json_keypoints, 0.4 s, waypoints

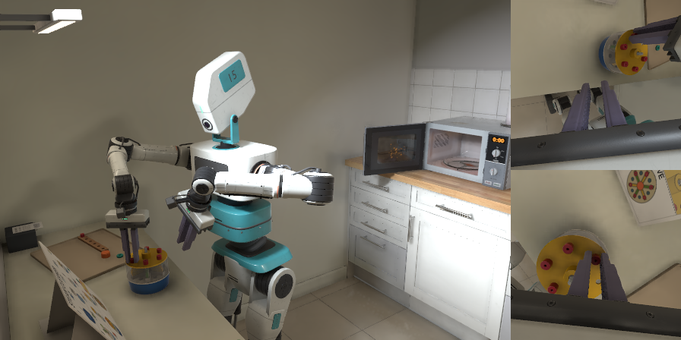R 466 -27 123, 1 0 -100, 71 -70 0, 16. L 389 181 223, 0 -50 -86, 1 -86 50, 20. Base. Camera 1006 1204 778, -64 -72 -27, -74 67 -3
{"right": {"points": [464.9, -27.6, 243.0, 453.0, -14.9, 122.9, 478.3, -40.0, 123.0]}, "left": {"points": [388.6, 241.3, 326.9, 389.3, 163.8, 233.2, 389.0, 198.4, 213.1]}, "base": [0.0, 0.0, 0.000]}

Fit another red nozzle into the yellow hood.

{"right": {"points": [465.5, -27.4, 236.9, 458.5, -20.1, 116.9, 473.0, -34.5, 116.9]}, "left": {"points": [390.1, 241.2, 326.4, 390.6, 163.7, 232.6, 390.3, 198.3, 212.5]}, "base": [-0.1, 0.1, 0.000]}
